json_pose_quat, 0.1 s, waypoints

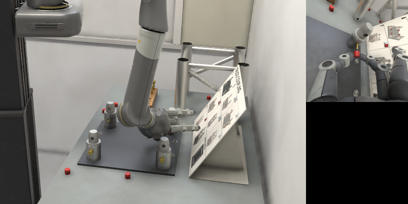R 474 -102 55, 52 63 -57, 83 -23 50, 14, tips 0 -21 176, 30 105 171, 0 16 177, -30 105 171. Base. Camera 237 -1446 775, 12 91 -41, 99 -11 4
{"arm": {"position": [0.474, -0.102, 0.055], "rotation": [0.050, -0.637, -0.617, -0.459], "gripper": 0.014, "thumb": [0.000, -0.021, 0.176], "index": [0.030, 0.105, 0.171], "middle": [0.000, 0.016, 0.177], "ring": [-0.030, 0.105, 0.171]}, "base": [0.000, 0.000, 0.000]}

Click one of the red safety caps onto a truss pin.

{"arm": {"gripper": 0.000, "thumb": [0.000, -0.018, 0.175], "index": [0.030, 0.107, 0.171], "middle": [0.000, 0.012, 0.176], "ring": [-0.030, 0.107, 0.170]}, "base": [0.001, 0.000, -0.001]}
